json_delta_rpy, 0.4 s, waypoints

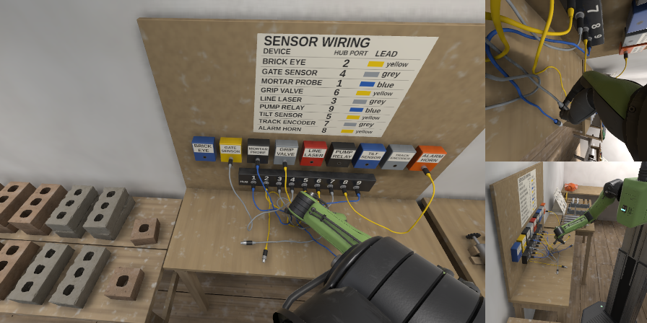R 213 -498 898, -62 0 -78, 8 -99 -6, 3, tips 14 34 124, 16 60 125, 7 45 62, -10 43 55. Base. Head -34 46. Camera 116 -46 1625, 58 -39 -72, -56 -83 0

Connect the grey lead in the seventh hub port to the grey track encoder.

{"arm": {"position": {"x": 15.3, "y": -36.5, "z": 38.5}, "rotation": {"roll": 9.9, "pitch": 12.2, "yaw": 21.8}, "grip": 0.00, "thumb": {"thumb_x": 2.0, "thumb_y": 15.1, "thumb_z": -5.1}, "index": {"index_x": 2.4, "index_y": -15.0, "index_z": -5.7}, "middle": {"middle_x": 0.0, "middle_y": -0.4, "middle_z": 0.5}, "ring": {"ring_x": 0.0, "ring_y": -0.4, "ring_z": 0.4}}}
